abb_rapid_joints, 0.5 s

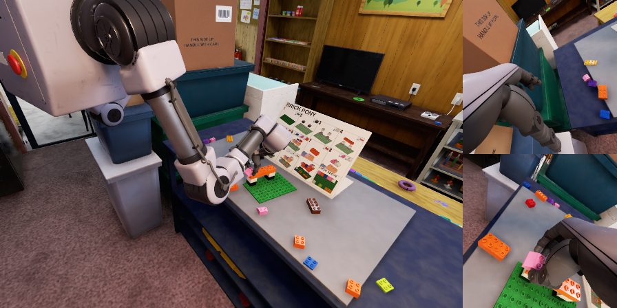R joints 6 17 98 50 -86 -57, 450 -267 96, -4 2 -100, 46 89 0, 33, tips 15 22 124, 22 69 126, 5 69 125, -12 43 56, -28 41 51. L joints 20 2 131 2 -114 1, 470 275 352, 0 0 -100, -100 0 0, 96, tips 15 12 123, 26 -105 124, 5 -106 125, -16 -106 122, -40 -102 103. Torso joints 700. Base. Camera -233 -596 642, 72 45 -53, 56 -83 5
T_ROB_R: MoveAbsJ [6.4,16.7,97.6,50.0,-86.1,-56.5], vmax, fine, tool0;
T_ROB_R: g_MoveTo 32.5;
T_ROB_R: Set_thumb [14.9,21.6,123.9];
T_ROB_R: Set_index [22.5,69.2,125.6];
T_ROB_R: Set_middle [5.0,69.1,124.9];
T_ROB_R: Set_ring [-11.8,42.7,56.1];
T_ROB_R: Set_little [-27.8,40.5,50.6];
T_ROB_L: MoveAbsJ [20.5,1.5,130.7,1.6,-114.1,1.1], vmax, fine, tool0;
T_ROB_L: g_MoveTo 96.0;
T_ROB_L: Set_thumb [15.0,12.0,123.1];
T_ROB_L: Set_index [25.9,-105.4,124.4];
T_ROB_L: Set_middle [5.0,-106.2,125.3];
T_ROB_L: Set_ring [-16.1,-106.3,121.7];
T_ROB_L: Set_little [-39.7,-102.0,103.2];
Set_torso [700.2];
Set_base [0.0,0.0,0.0];

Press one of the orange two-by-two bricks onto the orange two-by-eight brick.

T_ROB_R: MoveAbsJ [4.1,30.2,103.5,65.3,-89.8,-58.9], vmax, fine, tool0;
T_ROB_R: g_MoveTo 58.3;
T_ROB_R: Set_thumb [14.9,9.5,124.2];
T_ROB_R: Set_index [24.1,83.7,125.7];
T_ROB_R: Set_middle [5.0,83.5,124.9];
T_ROB_R: Set_ring [-11.5,40.3,66.1];
T_ROB_R: Set_little [-27.5,38.4,58.6];
